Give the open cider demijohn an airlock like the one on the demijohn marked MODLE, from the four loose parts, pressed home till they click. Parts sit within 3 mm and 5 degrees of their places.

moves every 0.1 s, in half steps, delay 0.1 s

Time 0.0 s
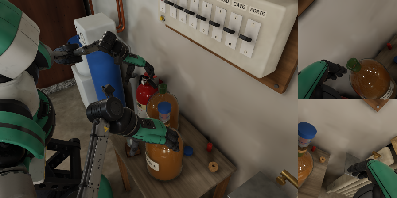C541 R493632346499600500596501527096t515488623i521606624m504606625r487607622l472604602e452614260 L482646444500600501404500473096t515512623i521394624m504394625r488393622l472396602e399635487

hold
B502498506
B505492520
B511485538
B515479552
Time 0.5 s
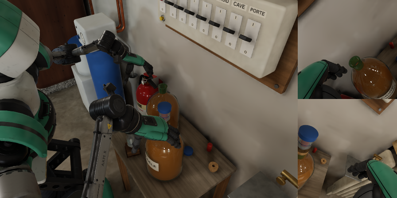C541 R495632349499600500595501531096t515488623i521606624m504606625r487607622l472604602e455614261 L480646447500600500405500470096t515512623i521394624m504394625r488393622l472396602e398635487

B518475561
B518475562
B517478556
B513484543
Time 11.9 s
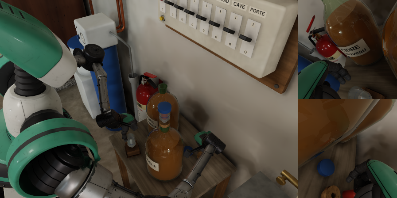C541 R548715398521598506473500596034t515513625i515581626m506543574r490540566l479539560e495658309 L468697413500600500458500409059t515490625i524417625m506416625r490460566l479461560e430630467

hold
hold
R500516500498500499500
R500534500
R500544500
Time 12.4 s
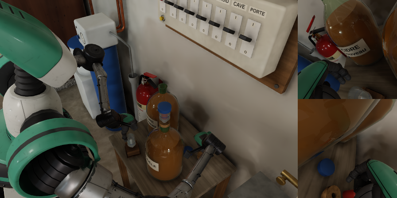C541 R548716398521598506473500596034t515513625i515581626m506543574r490540566l479539560e494658309 L468697413500600500458500409059t515490625i524417625m506416625r490460566l479461560e430630467

R500542500
R498532499
R497520501
R500508500
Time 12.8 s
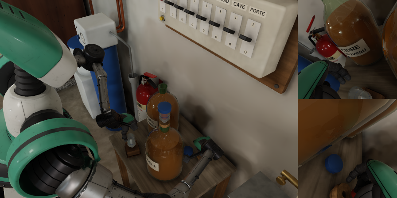C541 R548725398521598506473500596034t515513625i515581626m506543574r490540566l479539560e493660312 L468697413500600500458500409059t515490625i524417625m506416625r490460566l479461560e430630467

hold
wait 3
Rt500504500i500497500
Rt500506500i500495500
Ri500495500
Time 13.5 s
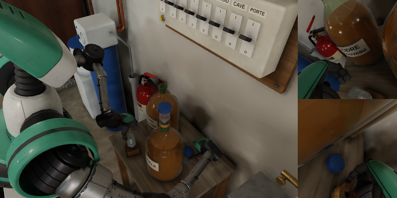C541 R548726398521598506473500596031t515515625i515579626m506543574r490540566l479539560e493661312 L468697413500600500458500409059t515490625i524417625m506416625r490460566l479461560e430630467

Rt500505500i500494500
Rt500504500i500494500
Rt500504500i500493500
Rt501507498i501491498m500500499
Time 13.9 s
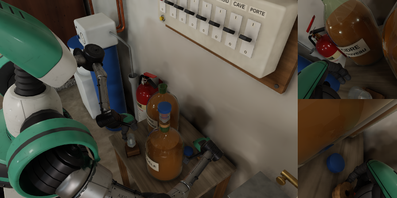C541 R548726398521598506473500596024t515520625i515574626m506543574r490540566l479539560e493661312 L468697413500600500458500409059t515490625i524417625m506416625r490460566l479461560e430630467

Rt502523494i503477493m500500497r500500497l500500498
Rt503536487i505466486m500500497
Rt504539485i505464485m500500497r500500497l501500497
Rt504540485i506463485m500500497r500500497
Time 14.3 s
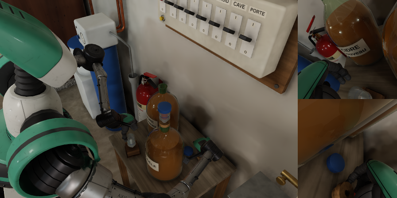C541 R548726398521598506473500596021t515521624i515571625m506543571r490540564l479539558e493661312 L468697413500600500458500409059t515490625i524417625m506416625r490460566l479461560e430630467

Rm500500497r500500497l501501498
R500496500i506463484m500500497r500500497l501500498
R500476500m500500497r500500497l500500498
R499448502500498500500
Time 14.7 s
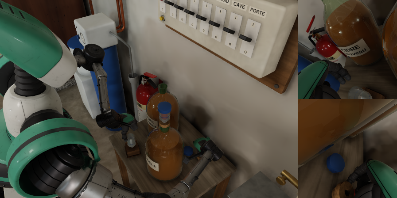C541 R548725398521598506473500596020t515522624i514571625m506543568r490540560l479540555e493661312 L468697413500600500458500409059t515490625i524417625m506416625r490460566l479461560e430630467

R497418508500494500500m500500497r500501497l500500498
R497398517500490500500
R496388526499486502500e530464505
R491388532499484502500t503539485m500501498r499501499l500501499
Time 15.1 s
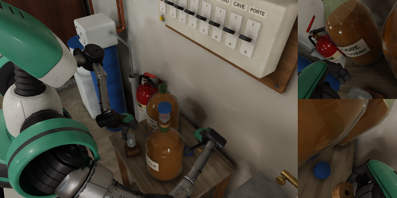C541 R548708400522597507468500595020t515522624i514571625m506543564r491541557l479540553e496657310 L468697413500600500458500409059t515490625i524417625m506416625r490460566l479461560e430630467

R487388536499484502500
R484390540500486500500
R480392544500490500500m500501500r500502499l500501499
R475396548502492501500
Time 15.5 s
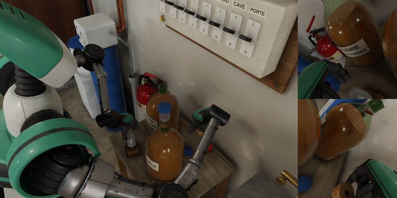C541 R545685408521597509459501591021t515522624i514571625m506544563r490542556l478541552e501650314 L468697413500600500458500409059t515490625i524417625m506416625r490460566l479461560e430630467

R468400551501494503500
R459404554499496502500
R445414558
R434424560500502500500
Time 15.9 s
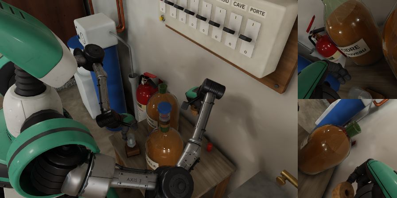C541 R538665419520598509455500589021t515522624i514571625m506545563r490543556l478541551e505644323 L468697413500600500458500409059t515490625i524417625m506416625r490460566l479461560e430630467

R426434562502506501500
R422440564502506501500e502478546
R421444566500506500500
R421446569500508500500
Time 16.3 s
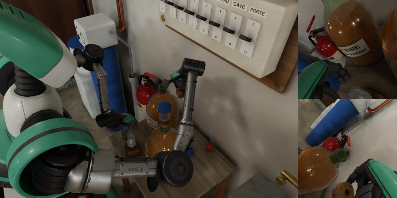C541 R523652432520598509458500591021t515522624i514571625m506545563r490543556l478541551e506639332 L468697413500600500458500409059t515490625i524417625m506416625r490460566l479461560e430630467

R425456566500508500500
R433470562502506501500
R452494546503504499500
R473516528
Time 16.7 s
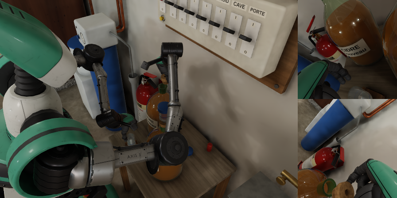C541 R508644445520598508463500593021t515522624i514571625m506545563r490543556l478541551e505634344 L468697413500600500458500409059t515490625i524417625m506416625r490460566l479461560e430630467

R489518510500502500500
hold
R500500500
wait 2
R500504496
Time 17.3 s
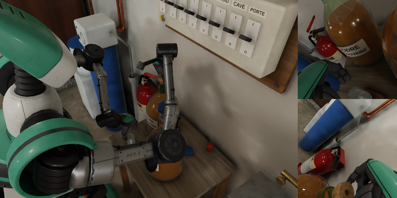C541 R506647447520598508464500593021t515522624i514571625m506545563r490543556l478541551e503635347 L468697413500600500458500409059t515490625i524417625m506416625r490460566l479461560e430630467

R501512491499500497500
R500522493
R498528496
R498532499
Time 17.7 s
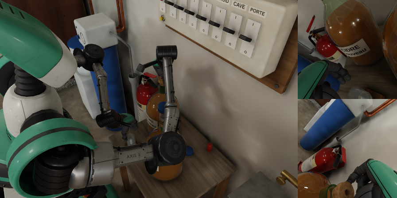C541 R506649446521597507464501593021t515522624i514571625m506545563r490543556l478541551e503637346 L468697413500600500458500409059t515490625i524417625m506416625r490460566l479461560e430630467

R500532500
R500530500
R500528500
R498524499
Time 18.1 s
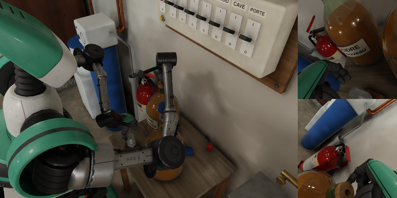C541 R506655446521597507464501593021t514522624i514571625m506545563r490543556l478541551e502640344 L468697413500600500458500409059t515490625i524417625m506416625r490460566l479461560e430630467

R500528500
R501530498
R501530498
hold
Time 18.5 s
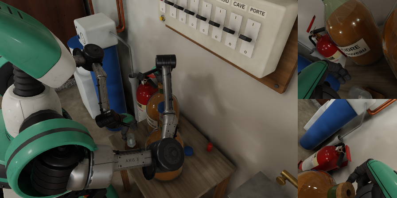C541 R506656446522597509464499593021t512522624i514571625m506545563r490543556l478541551e502641343 L467697413500600500458500409059t515490625i524417625m506416625r490460566l479461560e430630467

R503532499
hold
hold
R502488501499500502500
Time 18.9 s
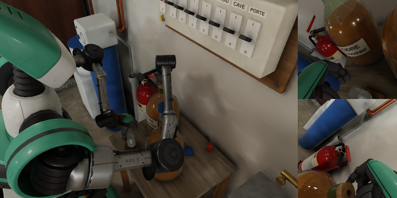C541 R506656446522597509464499593021t511522624i514570625m506545563r490543556l478541551e502641343 L467697413500600500458500409059t515490625i524417625m506416625r490460566l479461560e430630467

R503474499
R502464501
R498462496
R498460496497500501500
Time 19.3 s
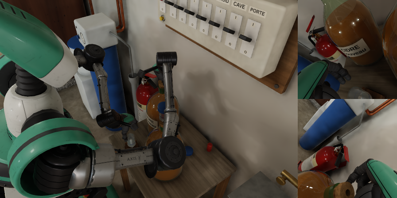C541 R506653446521597509464499593021t513522624i515570625m506545563r490543556l478541551e503640344 L468697413500600500458500409059t515490625i524417625m506416625r490460566l479461560e430630467

R500466500
R502480501
hold
hold
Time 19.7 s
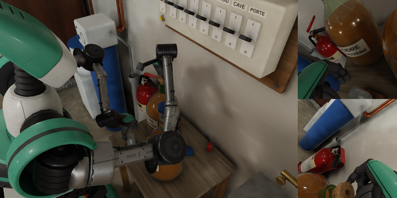C541 R506646446521597508464501593021t513522624i515570625m506545563r490543556l478541551e503636346 L468697413500600500458500409059t515490625i524417625m506416625r490460566l479461560e430630467

hold
R498504499
R497510501502500501500
R496518500
R498526499t505539485
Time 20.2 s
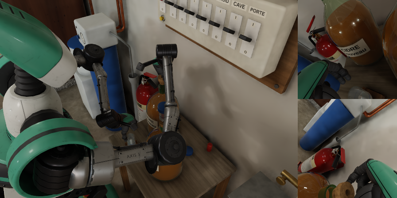C541 R506647446521598508464500593021t513522624i515570625m506545563r490543556l478541551e503636346 L468697413500600500458500409059t515490625i524417625m506416625r490460566l479461560e430630467

R498534499501500498500
R500538500
R500534500
R499532497
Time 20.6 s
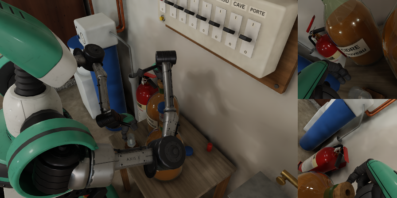C541 R506653446521597509464499593021t512522624i515570625m506545563r490543556l478541551e502640344 L468697413500600500458500409059t515490625i524417625m506416625r490460566l479461560e430630467

R498526499
R499524497
R499528497
R501528498
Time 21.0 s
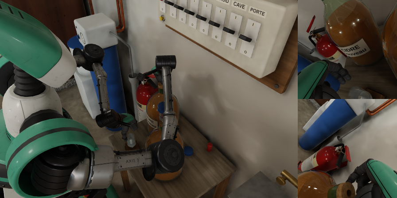C541 R506656446522597510464498593021t510522624i514571625m506545563r490543556l478541551e502642343 L467697413500600500458500409059t515490625i524417625m506416625r490460566l479461560e430630467

R501530498
R501532498
hold
hold
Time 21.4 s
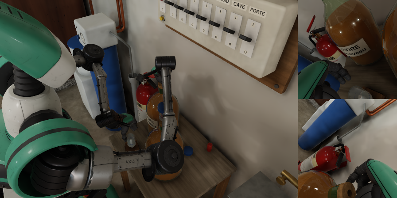C541 R505657446522597511464498593020t508522623i514570625m506545563r490543556l478541551e502642343 L467697413500600500458500409059t515490625i524417625m506416625r490460566l479461560e430630467

R502500501497500501500t505520496i503480495
R502498501500500500500t501500500i500499500
Rt500499500i500501500
Rt499500500i500502500
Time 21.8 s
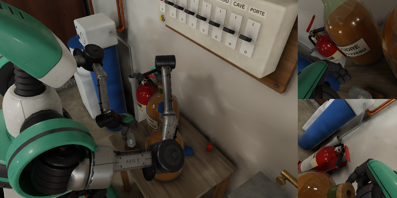C541 R506656446522597511465498593022t508521624i514571625m506545563r490543556l478541551e502642343 L468697413500600500458500409059t515490625i524417625m506416625r490460566l479461560e430630467

Rt500499500i500502500 L498498499
R500500500499500502500t500498500i500502500
R504496500493500512500t503492500i500507500m500499504r500498504l500500502
R506490501488498523500t505495500i501506500m500498507r500499504l500499503
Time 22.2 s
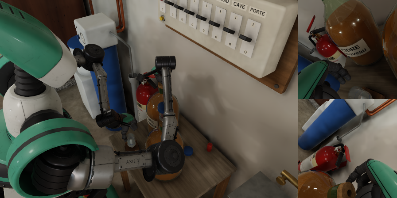C541 R506657446522597511464498593026t508519624i514574625m506545563r490543556l478541551e502642343 L468697413500600500458500409059t515490625i524417625m506416625r490460566l479461560e430630467

R506488501486498529500t505497500i501502500m500498508r500498507l501497504
R506490501486500529500t504500500m500500506l501498505
R504494500490500520500t502501500i500499500m500500504r500500503l500500503
Rr500500502l500501503
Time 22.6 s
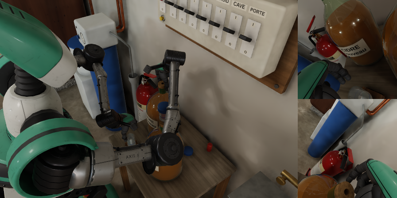C541 R506655446504600502464500593032t513514624i515579625m506543572r490541563l479539556e501639348 L468697413500600500458500409059t515490625i524417625m506416625r490460566l479461560e430630467

Rt501501500r500500502l500500502
Rm500500501
R500500500t501503500i500497500r500500501
Rt500505500i500495500l501500501
hold
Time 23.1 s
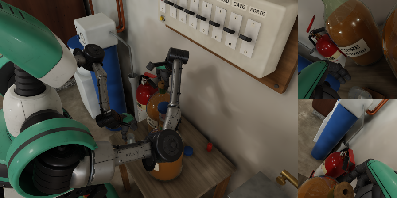C541 R506654446500600500464500593030t515515624i515578625m506543574r490541565l478539559e501638349 L468697413500600500458500409059t515490625i524417625m506416625r490460566l479461560e430630467

R497500501t500504500i500496500
Rt500503500i500496500
Rt500499500i500501500
Rt502515497i502485497m500500499r500500499l500500499
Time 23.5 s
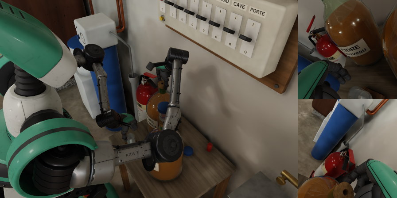C541 R506655446500600500464500593024t515519624i515573625m506543574r490541566l479539560e501638349 L468697413500600500458500409059t515490625i524417625m506416625r490460566l479461560e430630467

Rt503531491i504469490m500500497r500500497l500500497
Rt505542483i507459482
Ri507461482m500500497r500500497l501500497
Rt505543482i508459481m500500497r500500497
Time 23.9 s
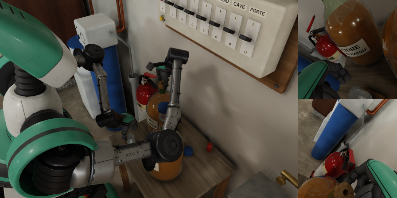C541 R506655446500600500464500593020t515522624i514571625m506543572r490541563l479539557e501638349 L468697413500600500458500409059t515490625i524417625m506416625r490460566l479461560e430630467

Rm500500497l501501498
R500504500m500500497r500500497l500500498
R500510500
R500516500t504542482m500500497r500501497l500500498
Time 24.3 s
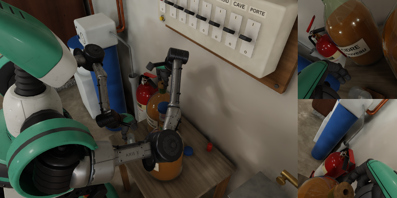C541 R506655446500600500464500593020t515522624i514571625m506543568r490540560l479540555e501638349 L468697413500600500458500409059t515490625i524417625m506416625r490460566l479461560e430630467

R500522500500500500500
R500526500
R500528500m500501498r499501498l500501499
R502530501
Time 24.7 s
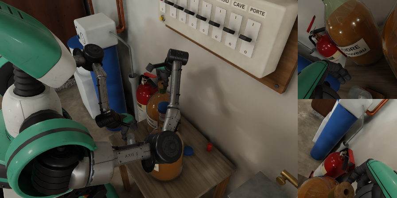C541 R506655446501600501464499593020t514522624i514571625m506543565r490541557l479540553e501638349 L467697413500600500458500409059t515490625i524417625m506416625r490460566l479461560e430630467

R502532501
R500532500t506542482m500501499r500501499l500501499
R502532501
R502532501
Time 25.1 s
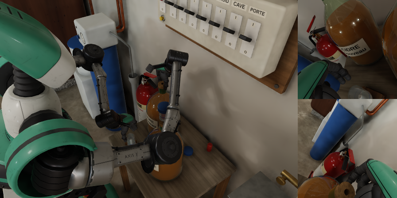C541 R506656446501600502464499593020t514522624i514571624m506545563r490542556l478541551e501639349 L467697413500600500458500409059t515490625i524417625m506416625r490460566l479461560e430630467

hold
hold
R500516500499500502500t502523494i504478494 L504516505t500495500i500505500m500505500
R500502500t499500500i500499500 L504530505
R500500500500500500500t500499500i500501500 L504540505t500495500i500505500m500505500
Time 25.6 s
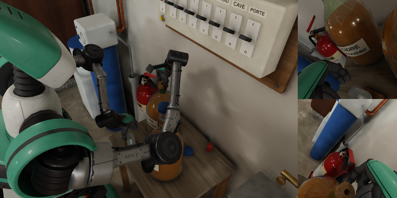C541 R506656446501600502464498593021t515522624i514571625m506545563r490543556l478542551e501639349 L467698413500600500458500409057t515489625i524418625m506417625r490460566l479461560e430630467

R500500500t500499500i500501500 L501538503t500496500i500505500m500505500
Rt500500499i500502500 L500530500t500496500i500505500m500505500
Rt500499500i500502500 L500520500t500496500i500505500m500505500
Rt500491500i500509500m500499504r500499504l500499503 L500512500t500496500i500505500m500505500
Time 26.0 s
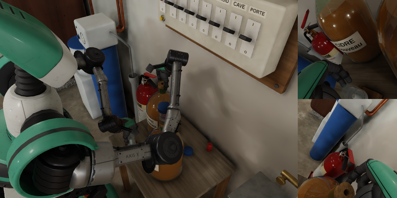C541 R506655446501600502464498593025t515519624i514573625m506545563r490543556l478542551e501639348 L468705414500600500458500409044t515483625i524425625m506424625r490460566l479461560e430634466

Rt500490500i500510500m500499506 Lt500496500i500505500m500505500
Rt500494500i500506500m500500506r500498506l501498506 Lt500495500i500505500m500505500
Rt501499501m500500506r500499504 Lt500499500i500501500m500501500
Ri501500501m500499505r500500504l500500503 Lt501487497i499505499m500506498r500500498l500499499
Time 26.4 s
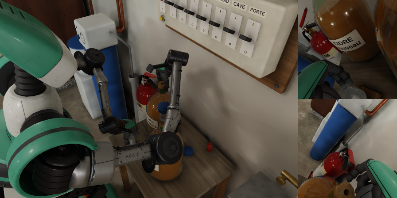C541 R506656446501600502464498593038t514510624i514582625m506544568r490541560l478540555e501639348 L468707414500600500458500409036t515481625i524430626m506429626r490460566l479461560e429634466

Rm500499504r500500502l500500502 Lt502474493i498511497m500511496r500500497l500500497
Rt500501500r500500502 Lt503466489i498516495m499516494r500500497
Rr500500502 Lt502469489r500500497l501500497
R500496500t500502500i500498500r500500502l501500501 Lt502468489i498517495m499518493r500500497
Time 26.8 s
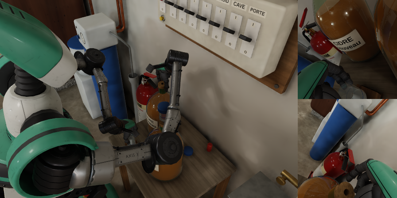C541 R506656446501600502464498593037t515511625i515583626m506543574r490541564l478539559e501639348 L468707414500600500458500409033t516478624i524430625m506429625r490460564l479461557e429634466

R500478500t500507500i500492500 Lr500500497l501499498
R500460496 L500496500r500500497l500500498
R504454479502500497500t500508499i500492499m500500499r500500499l500500499 L500474500e503484502
R509462456504498490500t499500500i500497500m500501500r500499500l500499500 L502448501t503468489i498517495r500499497l500500498e505472508
